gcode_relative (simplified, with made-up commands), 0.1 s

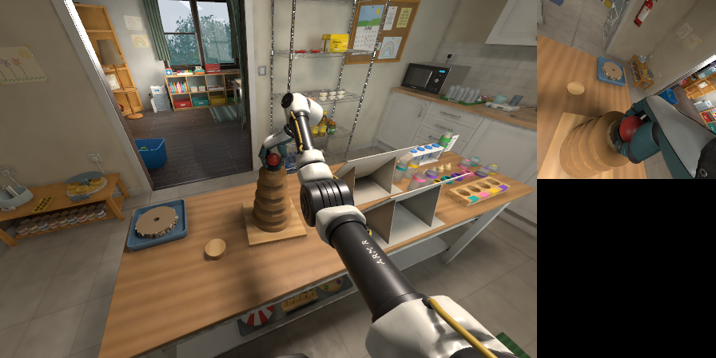R 654 -262 311, 0 1 -100, 51 86 1, 31, tips 15 22 124, 21 68 126, 4 69 125, -13 63 121, -28 65 109. Base. Head -20 36. Camera 82 -34 706, 75 -28 -60, -34 -94 0

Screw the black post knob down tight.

G91 G1 X0.0 Y0.0 Z0.0 A-0.4 B0.2 C-7.8 S16.7
M100 (thumb) -0.1 -4.2 3.2
M100 (index) 0.2 2.9 1.0
M100 (middle) -0.1 1.9 1.0
